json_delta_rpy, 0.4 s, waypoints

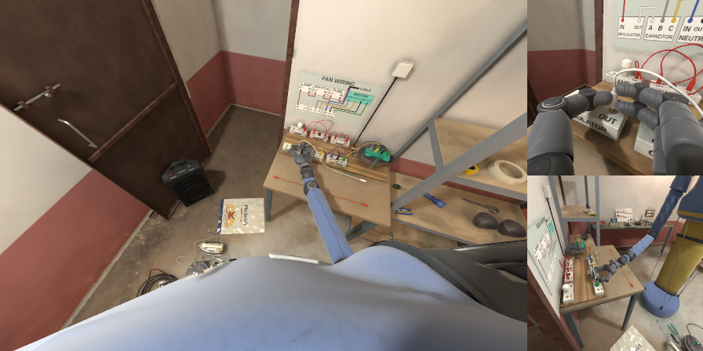R 902 -310 852, 100 -1 -10, -1 -100 2, 3, tips 0 -15 158, 15 9 159, -15 12 159. Base. Camera 124 -11 1735, 53 -4 -84, -8 -100 0

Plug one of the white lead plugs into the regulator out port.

{"arm": {"position": {"x": 0.8, "y": -0.2, "z": 1.0}, "thumb": {"thumb_x": 0.0, "thumb_y": -0.5, "thumb_z": 0.0}, "index": {"index_x": 0.0, "index_y": 0.5, "index_z": 0.1}, "middle": {"middle_x": 0.0, "middle_y": 1.0, "middle_z": 0.5}}}
